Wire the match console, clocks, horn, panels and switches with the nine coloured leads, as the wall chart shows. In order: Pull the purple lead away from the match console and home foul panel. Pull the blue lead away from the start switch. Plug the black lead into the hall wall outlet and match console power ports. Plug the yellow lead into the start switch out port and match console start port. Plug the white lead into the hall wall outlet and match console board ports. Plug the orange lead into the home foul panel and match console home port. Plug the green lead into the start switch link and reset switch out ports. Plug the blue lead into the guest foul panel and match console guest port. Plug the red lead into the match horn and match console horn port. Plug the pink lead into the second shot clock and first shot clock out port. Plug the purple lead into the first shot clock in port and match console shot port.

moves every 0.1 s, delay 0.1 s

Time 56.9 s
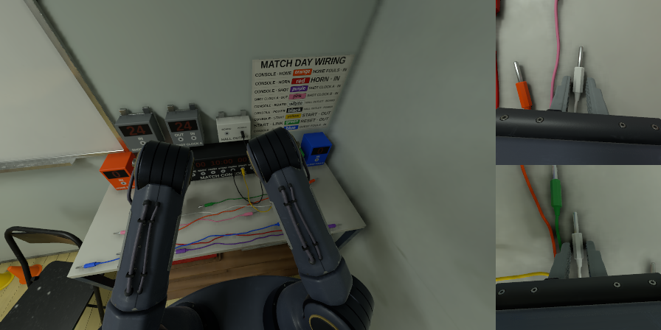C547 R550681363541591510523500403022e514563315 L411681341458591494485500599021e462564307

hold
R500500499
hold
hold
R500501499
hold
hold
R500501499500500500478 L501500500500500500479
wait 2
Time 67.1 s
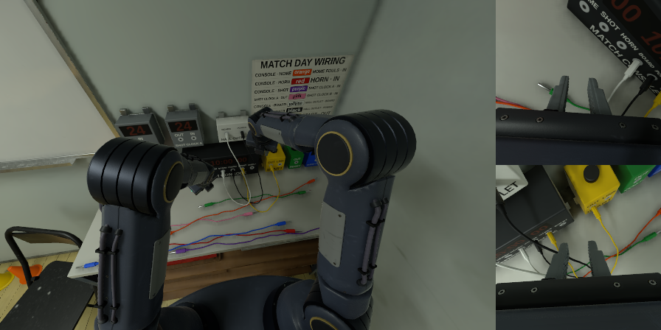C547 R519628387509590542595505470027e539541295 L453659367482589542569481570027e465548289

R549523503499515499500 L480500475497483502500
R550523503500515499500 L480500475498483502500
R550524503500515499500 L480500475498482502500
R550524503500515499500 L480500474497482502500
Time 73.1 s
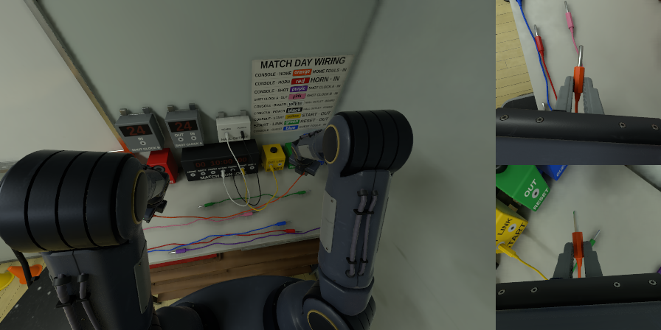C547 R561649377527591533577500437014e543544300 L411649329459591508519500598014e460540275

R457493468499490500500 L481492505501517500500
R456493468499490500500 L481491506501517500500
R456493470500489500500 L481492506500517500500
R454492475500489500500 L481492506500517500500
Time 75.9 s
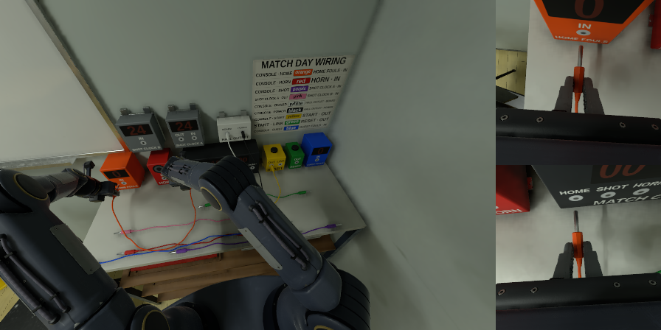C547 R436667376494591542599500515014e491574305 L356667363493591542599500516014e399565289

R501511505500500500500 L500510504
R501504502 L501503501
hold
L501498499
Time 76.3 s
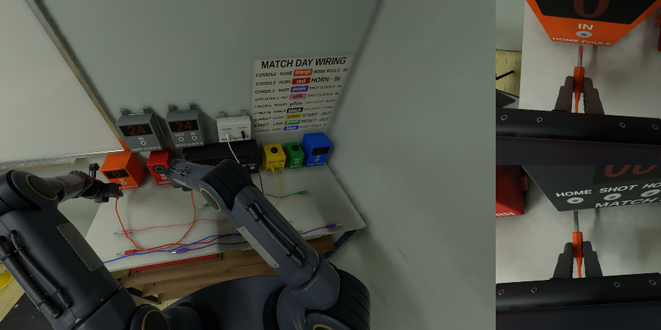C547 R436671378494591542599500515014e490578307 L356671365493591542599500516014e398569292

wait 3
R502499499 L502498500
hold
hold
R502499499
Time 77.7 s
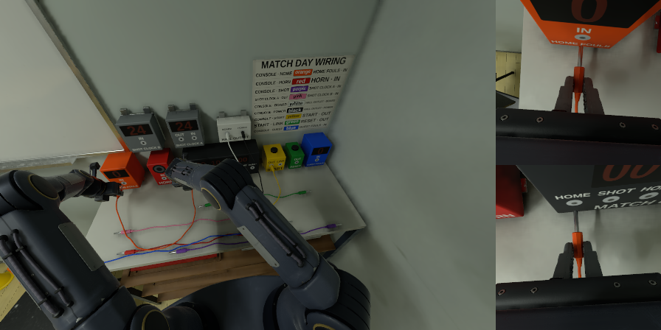C547 R436671379494591542599500516014e490579308 L356671367494591542599500515014e398570292

R499499513 L499499513
R498499514 L498499515
R499499516 L499499516
R499499518 L499499517
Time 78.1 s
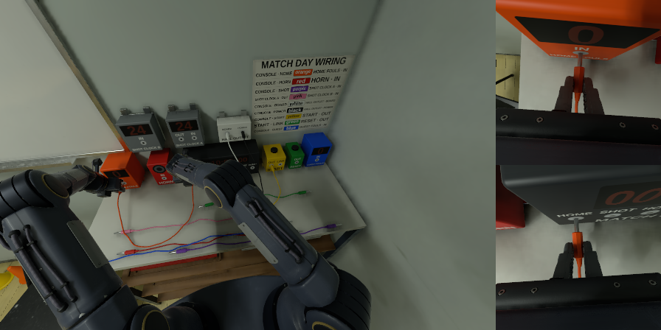C547 R435671385494591541599500516014e490583312 L355671372494591542599500514014e398573296

R498499519 L499499517
R498500520 L498499517
R499500515 L499499512
hold
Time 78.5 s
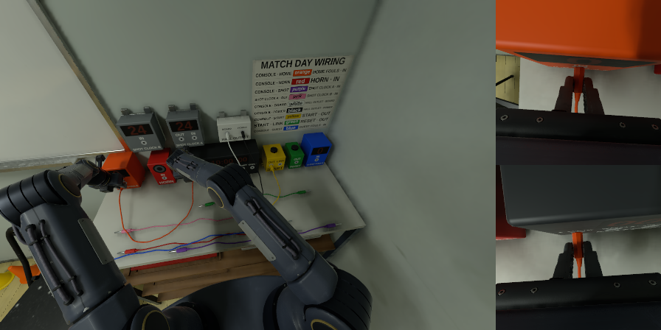C546 R434671391494592540599499515014e490590317 L354671378495591540599500514014e398578301

hold
R501499505 L501499503
R502499499 L502499498
R502499497 L502499497
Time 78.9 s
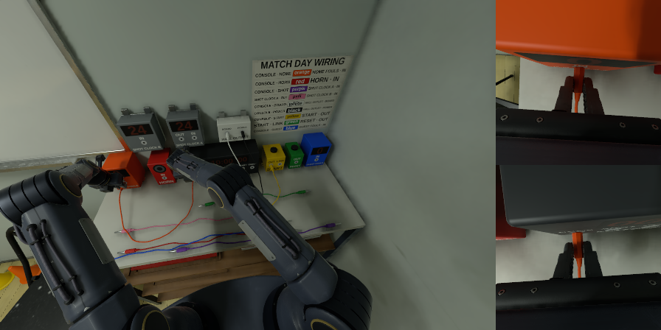C546 R434671390494591540599500516014e490589316 L354671378494591541599500514014e398578301

hold
hold
R503499499501500500513 L502498499500500500513
hold
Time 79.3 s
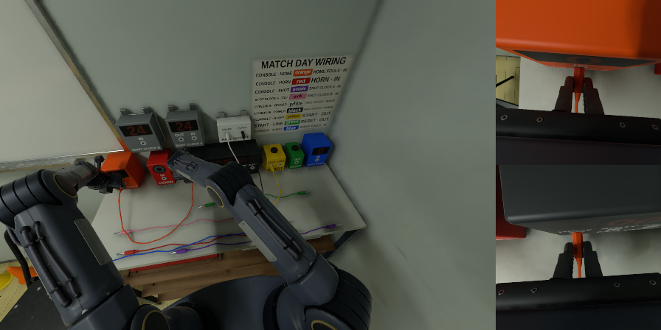C547 R435671389493591541599500516014e491587314 L354671376494591541599500514014e398576298

hold
hold
hold
hold
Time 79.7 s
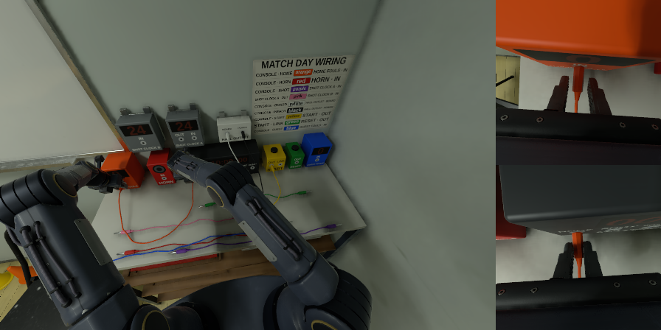C547 R435671389493591541599500516014e491586314 L354671376494591541599500514027e399576298

hold
hold
R500498498 L501499499
R501495496 L502495496
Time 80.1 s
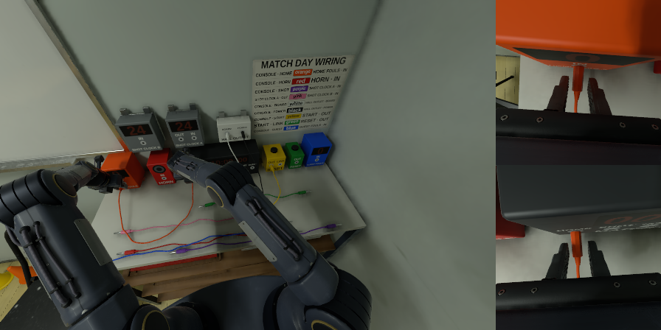C547 R435671389493591542599500516027e491586314 L354671376494591541599500514027e398576298

R502489493500501500500 L502489493
R504479487500503500500 L503479487500496500500
R508473481500506500500 L506473482500492500500
R518473475500510500500 L514473481500488500500
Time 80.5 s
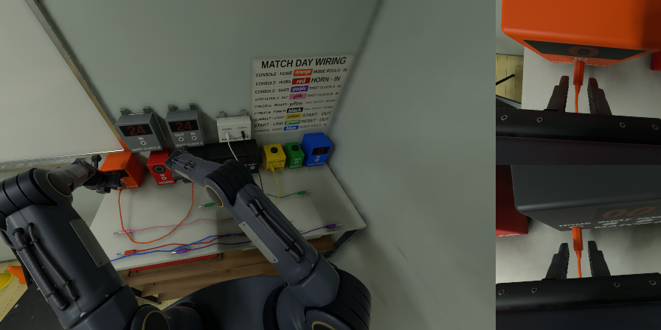C547 R436667385494591542599500514027e491582311 L355667373493591541599500517027e400571295

R529480473500513500500 L522479484500484500500
R540488473500513500500 L531489490500482500500
R547496473500513500500 L538497494500482500500
R551499473500513500500 L542501495500481501500e548488515
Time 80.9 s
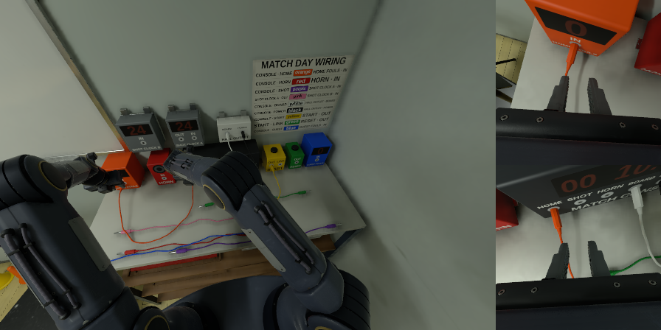C547 R447658375501591542600500497027e494566301 L363658367484591539592499538027e411559293

R551500473500513500500 L541501495500481501500e553492517
R552500473500513499500 L542501496500481500500
R552500472500513499500 L542501496500481500500
R551500472499513500500 L543501495499481500500
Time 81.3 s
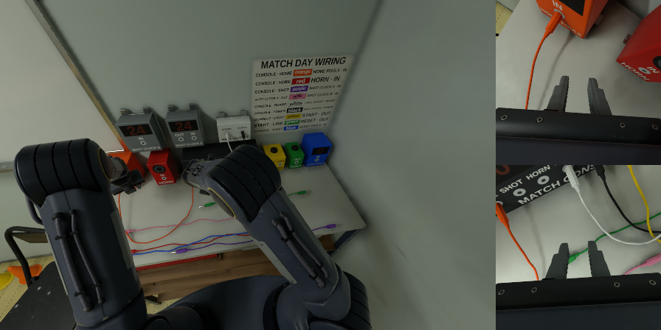C547 R468658363509590542597500477027e500555290 L381659365474591533578500563027e433554298

R551500473499513500500 L543501495500481500500
R551500476500513499500 L542501496500481500500
R552500480500514499500 L543502495500481500500
R551500492500514500500 L543502495500481500500
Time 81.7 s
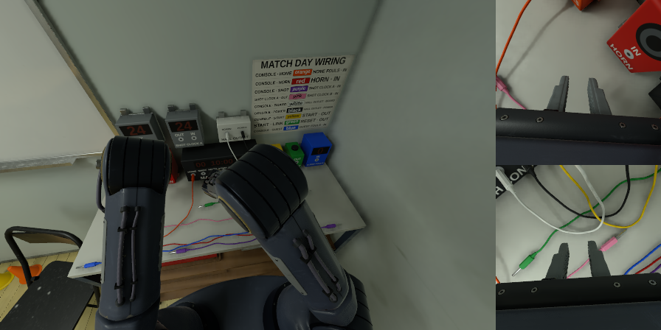C547 R490658351517591539591500459027e505547282 L399660363465591524556500583027e458557301

R550500504500515500500 L542502495500482500500
R551501513500515499500 L542502495500482499500e537514495
R552500519500516499500 L542502495500481499500e527509494
R551500521500516500500 L542502495500481500500e522507494
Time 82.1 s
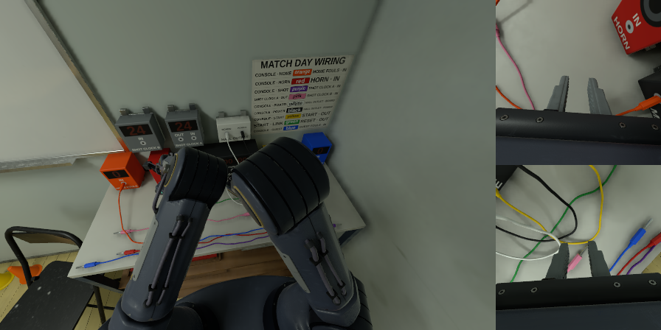C547 R513659352526591534579500439027e510545283 L418661360460591513531500595027e479563300

R551500521500515500500 L542502495500481500500e521509495
R551500521500515500500 L542502494500481500500e523513495
R551499521500516500500 L542502494500481500500e524516495
R551500521500516499500 L542502494500482500500e523518496
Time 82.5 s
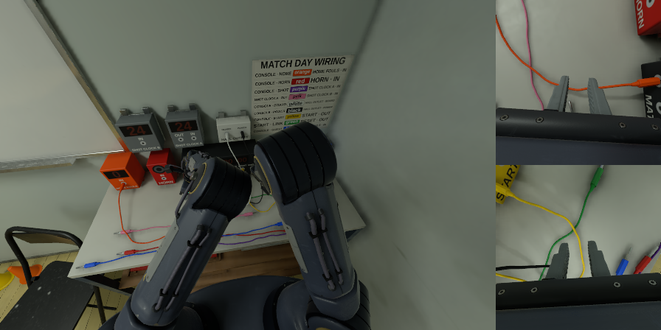C547 R536659361533591526563500422027e517546294 L436662358458591501502500600027e490568297

R551500521500516499500 L541504495500482499500
R547502519501515500500 L533509499500486499500
R542506517501515500500 L524513502500490500500
R531514512500515499500 L514514503
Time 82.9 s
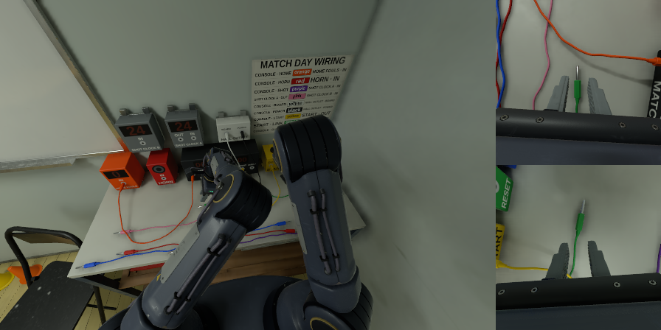C547 R558660370538591517542500409027e525550306 L453664357459591491477500597027e498575295

R518520506500514499500 L507512503500498499500
R507519501501510500500 L501506502
R501513499501507500500 L499501500
R499506498
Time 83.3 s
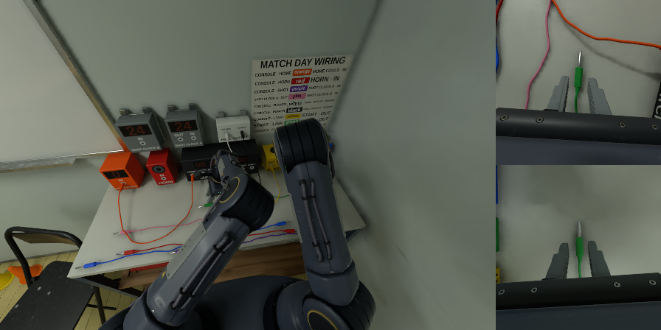C547 R567667374541591509523500403027e526558315 L458669358460591488472500596027e499580297

hold
R499499499500500500500
hold
hold
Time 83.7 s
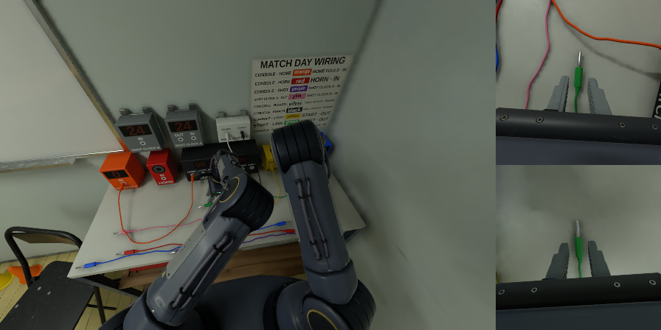C547 R567669374542591508520500402027e525560317 L458669358460591488472500596027e499580298

R500499499
R499499499
L498500499
hold
R499499499
hold
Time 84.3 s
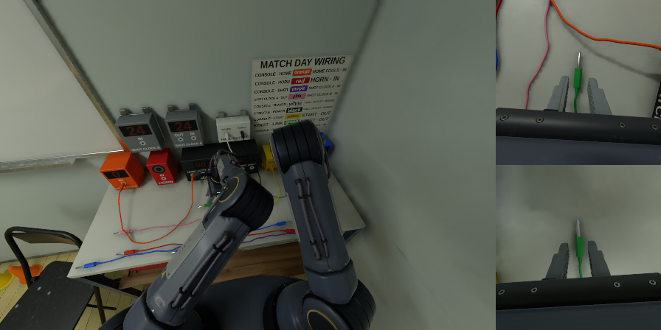C547 R567669374542591508520500402027e525560317 L457669358460591488472500596027e499580298

hold
R499504499500500500495 L499504499500500500495
R498510498 L498510499
R497516498500501500500 L498517499500500501500
R497520498 L498520498
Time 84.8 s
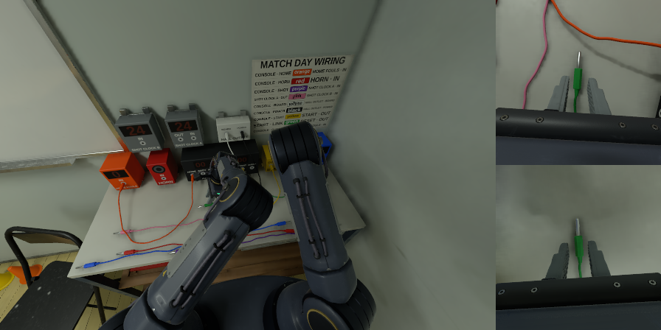C547 R567673374542591508520500402027e524561318 L457673358460591488472500596021e499581299

R498519499 L499518499
R498515499 L499515499
R499510498 L500510499
R499506499 L499507498
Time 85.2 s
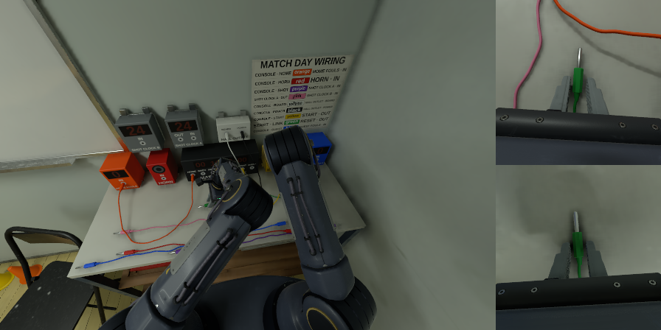C547 R566681373542591508519500402022e522567322 L456680358459590488472500596022e500585301

R500503499500501500500
L499501499
hold
hold
R500500499500500500479 L500500499500500500478
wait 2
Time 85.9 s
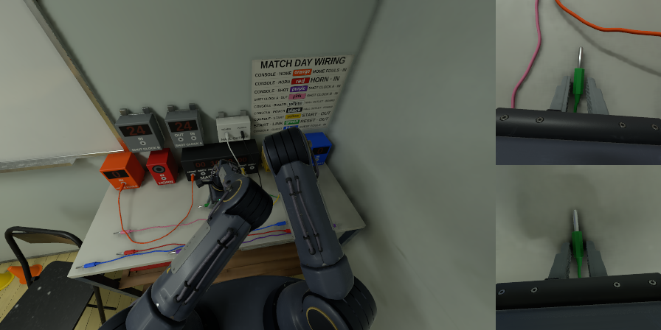C547 R566682374542591507518500402022e522568323 L456682358459590488472500596022e500587302

hold
hold
hold
hold
